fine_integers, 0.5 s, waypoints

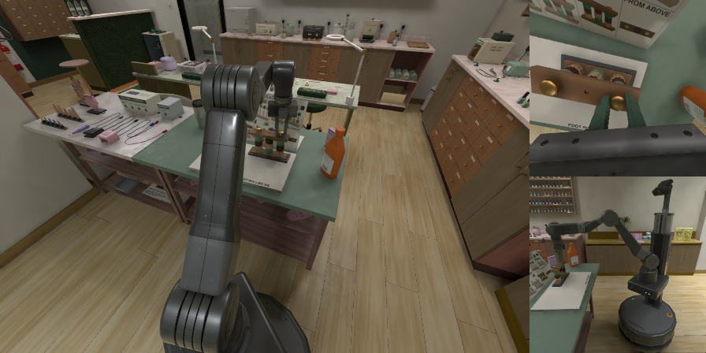R 504 -494 153, 0 0 -100, -55 -83 0, 23. Base. Head -32 43. Camera -98 -45 594, 62 -38 -68, -52 -85 0
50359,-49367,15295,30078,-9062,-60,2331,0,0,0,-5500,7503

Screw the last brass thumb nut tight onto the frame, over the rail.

50268,-49389,15273,30210,-8538,42,3831,13,-1,2,-5477,7511
